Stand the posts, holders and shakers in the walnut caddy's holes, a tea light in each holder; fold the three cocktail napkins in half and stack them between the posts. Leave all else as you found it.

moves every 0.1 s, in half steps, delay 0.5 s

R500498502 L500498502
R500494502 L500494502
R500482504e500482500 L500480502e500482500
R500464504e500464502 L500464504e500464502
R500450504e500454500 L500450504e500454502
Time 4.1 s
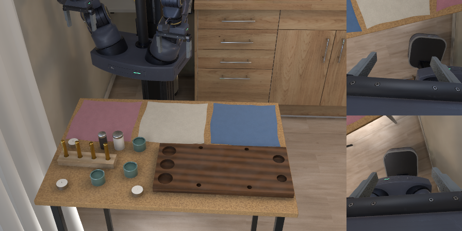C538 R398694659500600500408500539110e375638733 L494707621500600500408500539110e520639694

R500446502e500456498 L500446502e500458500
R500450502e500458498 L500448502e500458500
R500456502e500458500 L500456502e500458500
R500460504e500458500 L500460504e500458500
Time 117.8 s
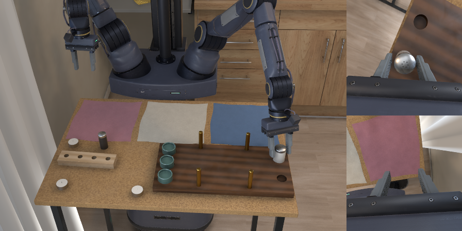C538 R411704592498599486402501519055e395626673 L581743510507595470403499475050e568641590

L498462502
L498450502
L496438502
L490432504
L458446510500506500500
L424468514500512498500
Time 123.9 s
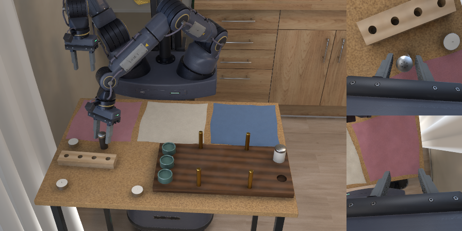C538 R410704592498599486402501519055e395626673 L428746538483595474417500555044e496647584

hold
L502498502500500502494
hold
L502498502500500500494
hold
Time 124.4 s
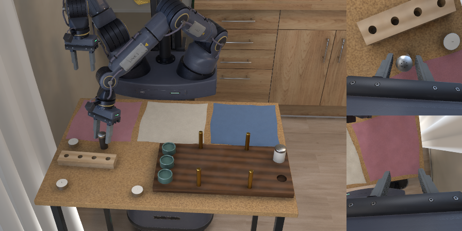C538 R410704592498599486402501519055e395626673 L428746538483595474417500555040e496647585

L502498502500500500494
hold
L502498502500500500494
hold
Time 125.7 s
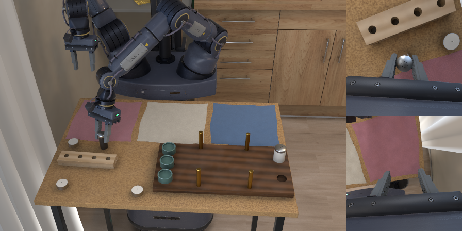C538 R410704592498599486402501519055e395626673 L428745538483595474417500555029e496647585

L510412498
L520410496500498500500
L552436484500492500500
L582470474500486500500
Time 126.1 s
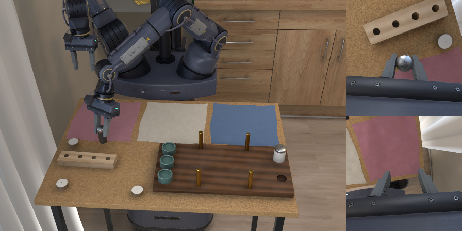C538 R410704592498599486402501519055e395626673 L428733538483595474417500555029e499643586

L600492468500484500500
L602496468500484500500
L602498468500484500500
L602498468500484500500
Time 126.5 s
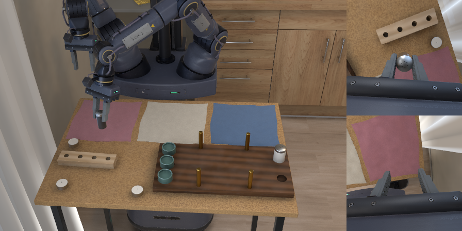C538 R410704592498599486402501519055e395625673 L433719537483595473415500553029e506636589

L602498468500484500500
L602498468500484500500
L602500468500484500500
L602500468500484500500
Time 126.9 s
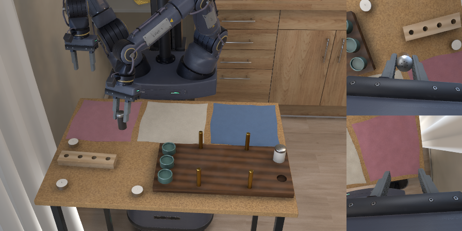C538 R410704592498599486402501519055e395625673 L456718528487595471409500542029e519632590

L600498470500484498500
L600498470500484498500
L600498470500484500500
L602498468500484500500
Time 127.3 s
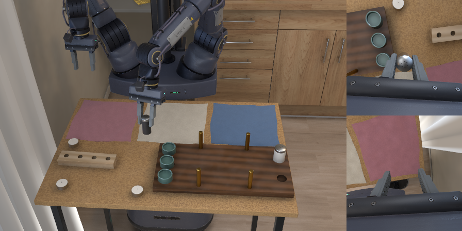C538 R410704592498599486402501519055e395625673 L475718522489595470405500532029e530630592

L598498468500484500500
L598498468500484500500
L600498468500484500500
L602498470500484500500
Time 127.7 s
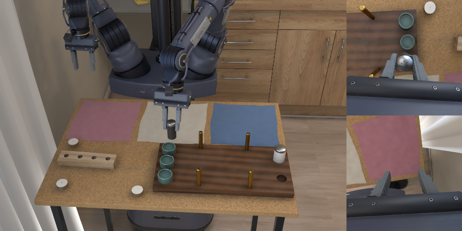C538 R410704592498599486402501519055e395625673 L499718514494595469402500519029e539629593

L600498470498486500500e536516492
L598498468498486498500
L600498468500484498500
L600498468500484500500
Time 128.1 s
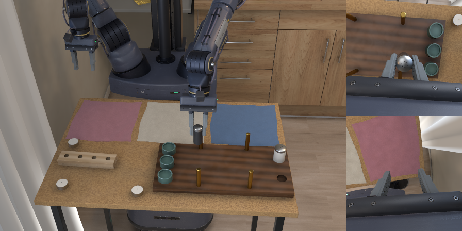C538 R411704592498599486402501519055e395625673 L518718508497595469400500509029e546630592

L596500470500484500500
L598500472500484500500
L600498470498484500500
L598498470498484500500
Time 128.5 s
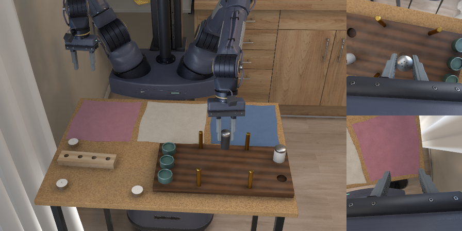C538 R411704592498599486402501519055e395626673 L542718499501595469400500496029e553634590

L588496472500486500500
L576500476500488498500
L558508482500490498500
L538518490
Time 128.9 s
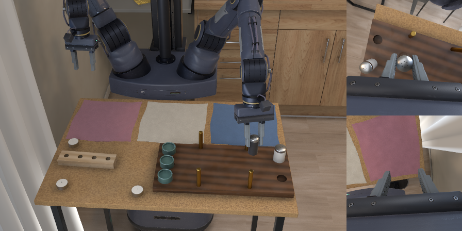C538 R411704592498599486402501519055e395626673 L563718492505595469401500484029e558639586

L520528496498496500500
L504538500498498500500
L498542502
L498540502
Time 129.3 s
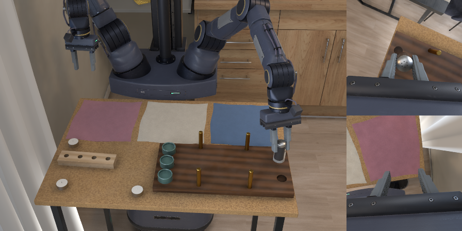C538 R411704592498599486402501519055e395626673 L577719488507595470403500477029e562646581

L500532502
L500520504
L500510504
hold
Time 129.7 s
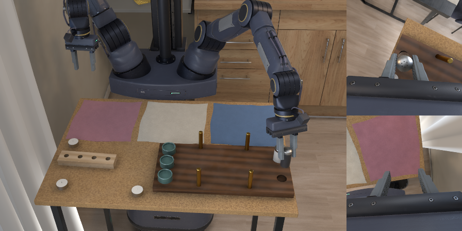C538 R411704592498599486402501519055e395626673 L579728487508595470403500475029e563649579

hold
hold
hold
L498496502
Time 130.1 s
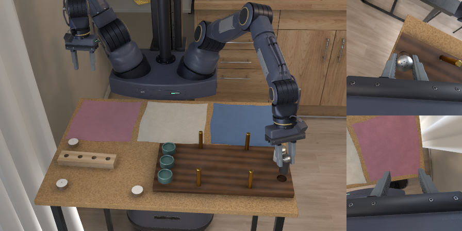C538 R411704592498599486402501519055e395626673 L579732487508595470403500475029e564651578

L496496502
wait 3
L500506502
L500514502
L500522504
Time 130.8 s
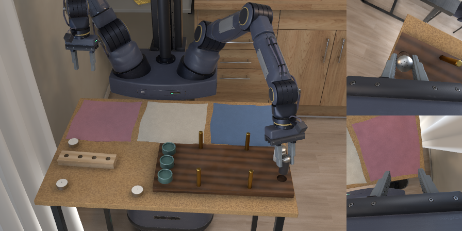C538 R411704592498599486402501519055e395626673 L579732487508595470403500475029e563651578

L500524504
L500522504
L500518504
hold
hold
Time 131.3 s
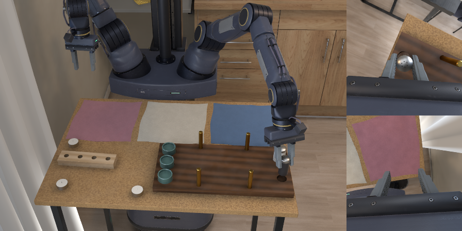C538 R411704592498599486402501519055e395626673 L579735487508595470403500475029e564652578

hold
hold
L500498502
L500500502
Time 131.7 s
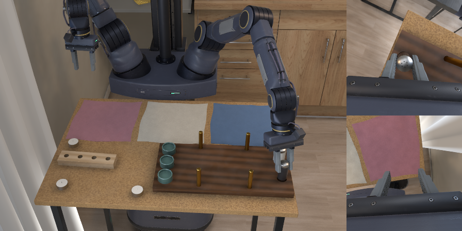C538 R411704592498599486402501519055e395626673 L579739487508595470403500475029e564653577

L500502502
L500504502
L500504502
L500504502
L498504504
L498504504
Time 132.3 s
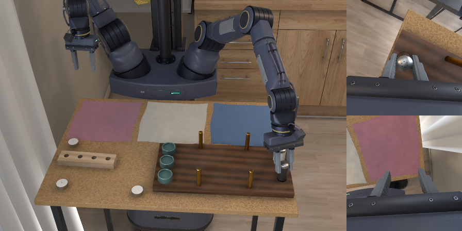C538 R411704592498599486402501519055e395626673 L579740487508595470403500475029e564653577

L500504502
L500506502
L500506502
L500504502
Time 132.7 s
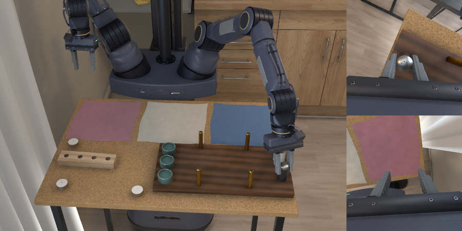C538 R411704592498599486402501519055e395626673 L579741488508595470403500475029e564654577

L500504502
L500504502
L500506502
L500498502
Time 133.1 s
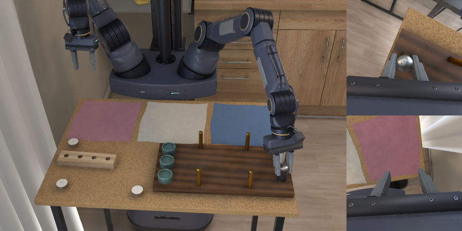C538 R411704592498599486402501519055e395626673 L579743487508595470403500475029e564654576

hold
hold
hold
hold
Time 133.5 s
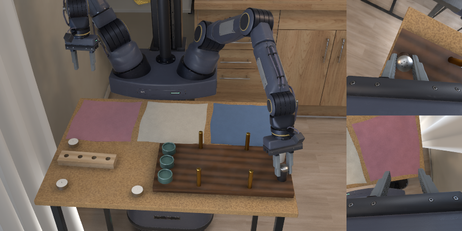C538 R411704592498599486402501519055e395626673 L579743487508595469403500475029e564655576

hold
L500498502500500500515
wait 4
L498498502
hold
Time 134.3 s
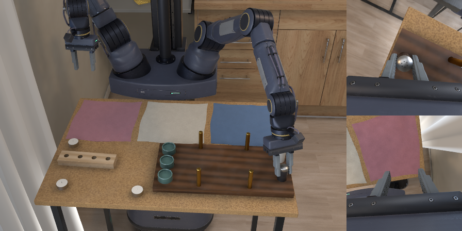C538 R411704592498599486402501519055e395626673 L579743487508595470403500475029e564655576

hold
hold
R498502494 L500490502
R498504484498500500500 L500478502
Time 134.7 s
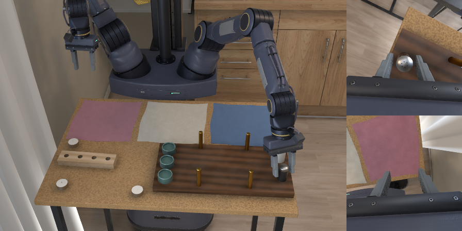C538 R411704592498599486402501519055e395626673 L579743487508595470403500475044e564655576

R496508470 L500462502
R494512460498500500500 L500452502
R494516444496500500500 L500436500
R494520432494500502500 L498430504500502500500
R490524420494500502500 L494438518502510500500
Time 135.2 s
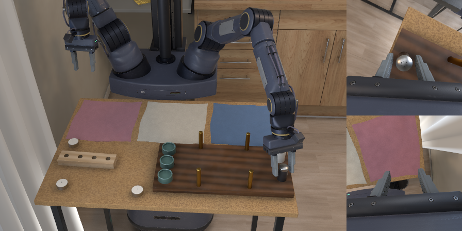C538 R411705590498599486402501519055e396625671 L579741487508595470403500475044e564654577

R490526412494500500500 L488454530504518498500
R488526406492500500500 L484472540504526496500
R488526406492500502500 L482488546504530496500
R490526406492500502500 L482494550506534496500
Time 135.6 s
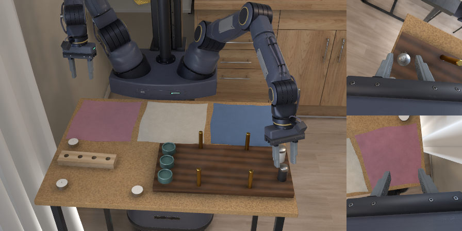C538 R409709576497599484402500519055e401620659 L579727488507595470403500477044e563649580

R490526406492500502500 L480498550506534496500
R490526406 L480500552506532496500
R490526406494500500500 L480498552504534496500
R490526406492500500500 L480496552506534496500
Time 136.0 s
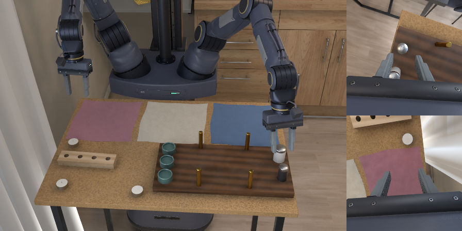C538 R407715555496598479402500519055e409618638 L575722496504596471400503497044e564642587

R490528404492500500500 L480496554506534496500
R490528406492500502500 L482498552506532496500
R490526406492500502500 L482498550506532496497
R490524406492498500500 L480498550506534496500
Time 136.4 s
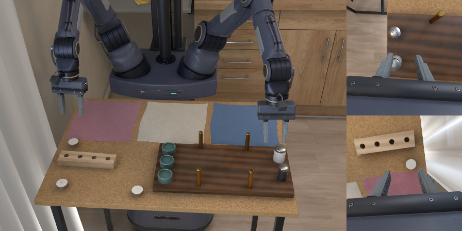C538 R405720537496597477402500519055e414623618 L572722505501597474402506519044e566637594

R490524408492500500500 L480498552504534496500
R490524412492500500500 L480498552504534496500
R492524420494500502500 L482498552506534496500
R494528436 L480498552506534496500
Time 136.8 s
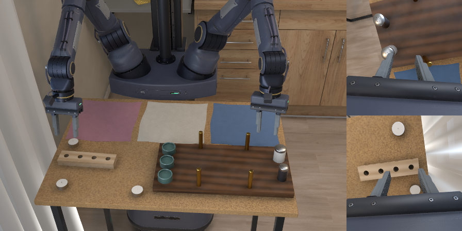C538 R402727514494596471402500519055e415632601 L567722518498598479411508546044e567633601

R496534456496500500500 L482498552506532496500
R496540478 L480496554506532496500
R498540494 L480496552506534496500
R500530500 L482498552506534496500
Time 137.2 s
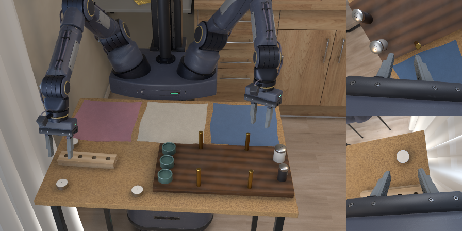C538 R400733496494595468402500519055e415645587 L563722528496598483426509567041e568629608

R500520504 L482498552506534496500
R500508502498500500500 L482498552504532496500
R500502502 L482498552504532496500
L482498552506534496500
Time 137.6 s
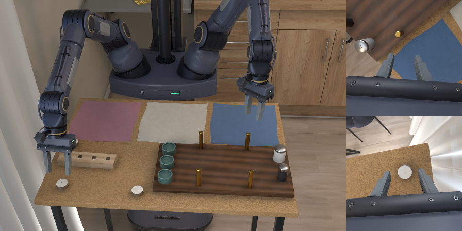C538 R399741491494594467402500519055e415653581 L560722538496599487442508581041e567626615

L482498552506534496500
L482498552506534496500
L484498550506532496500
L484498546504530498500
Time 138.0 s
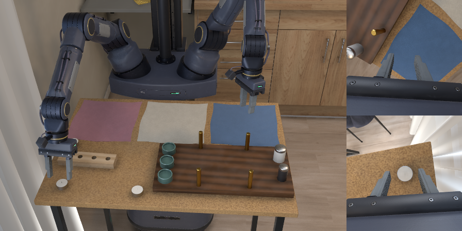C538 R400744491494594466402500518055e415654581 L556722549496600491464507593041e566623621

L486498542504528498500
L488498534504522498500
L490498528504518498500
L494498520502512498500
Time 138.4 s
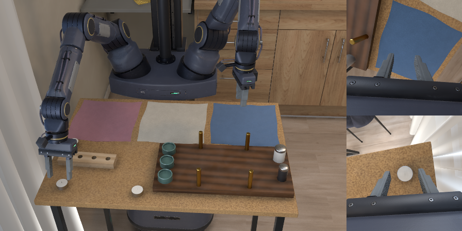C538 R400744491494594466402500519055e415654581 L552721560498600497492503600041e565621627

L496498514500508498500
L498498508
hold
hold
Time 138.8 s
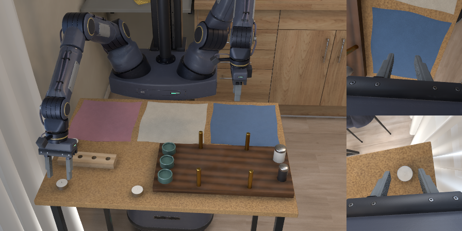C538 R400744491494594466402500519055e415654581 L550721567499600500508500600041e563620632

L500500502
hold
hold
R498498502
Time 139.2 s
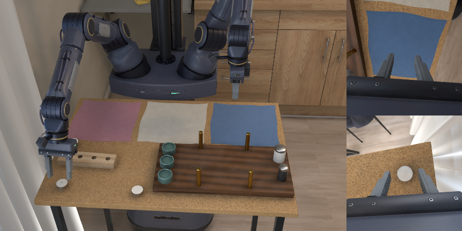C538 R400744491494594466402500518055e415654581 L549721568500600500510500599041e563620633

L500500502
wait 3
R500504502502500500497
R500512502504500500500
R498520502506500500500
R500526502508500498500
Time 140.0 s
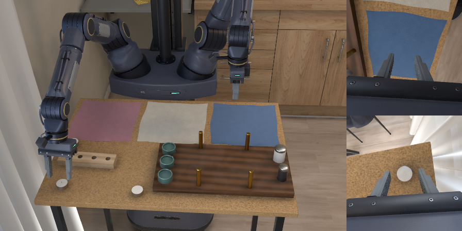C538 R399744491494594466402500518055e415654581 L549722568500600500510500599041e563620633

R500526502508500498500
R500524502
R500520502502500500500
R500514502
hold
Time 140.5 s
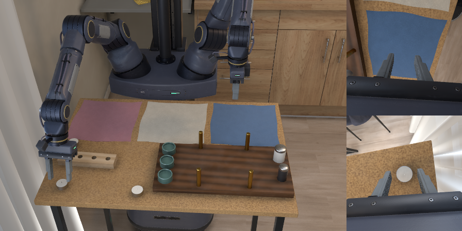C538 R399747491494595470402500519052e415658578 L549722568500600500510500599041e563620633

hold
R500498502500500500497
hold
hold
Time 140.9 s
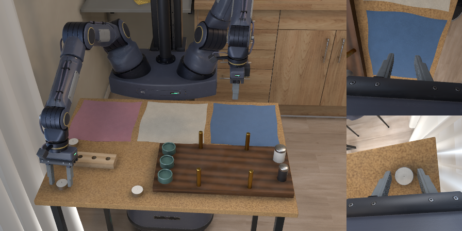C538 R399752491495596473402500518052e415662576 L549721568500600500510500599041e563620633

hold
R500498502500500500497
hold
R500498502500500500497
hold
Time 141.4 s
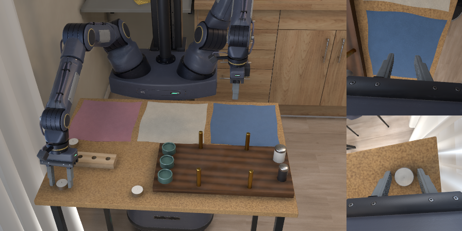C538 R399753491495596473402500518050e415662576 L549721568500600500510500599041e563620633

R500500502500500500497
hold
R498498502500500500497
hold
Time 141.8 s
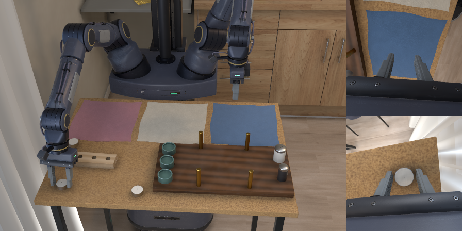C538 R399753491495596473402500519043e415662576 L549721568500600500510500599041e563620633

R500498502498500500497
hold
R500498502500500500497
R500498502500500500497
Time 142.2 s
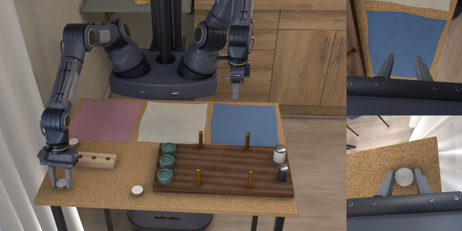C538 R399753491495596473402500518038e415662576 L549721568500600500510500599041e563620633

R500498502500500500497
R500498502500500500497
R500498502500500500497
hold
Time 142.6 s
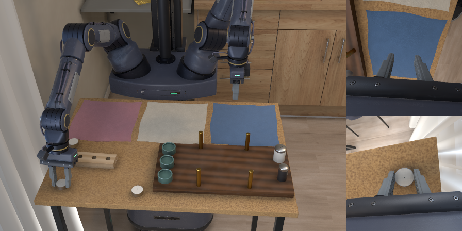C538 R399753491495596473402500518037e415662576 L549721568500600500510500599041e563620633

hold
R500490502500500500497
R500478502
R500464502
R498454502
R500438502
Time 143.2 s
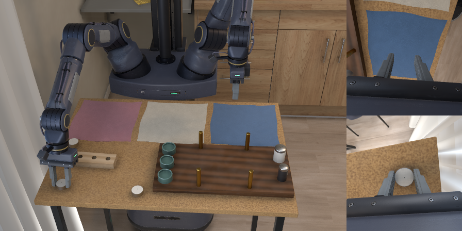C538 R399753491495596473402500518037e415662576 L549721568500600500510500599041e563620633

R506428502
R530432502500498500500
R556448502500494500500
R582470502500490500500
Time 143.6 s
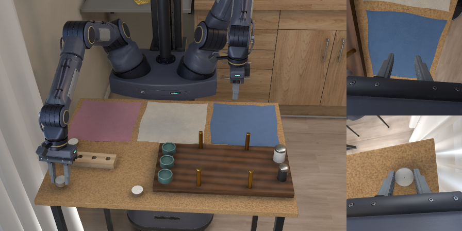C538 R399746491495596473402500519037e415659578 L549721568500600500510500599041e563620633

R596488502500488500500
R598498502500488500500
R602500502500488500500
R600500502500488500500
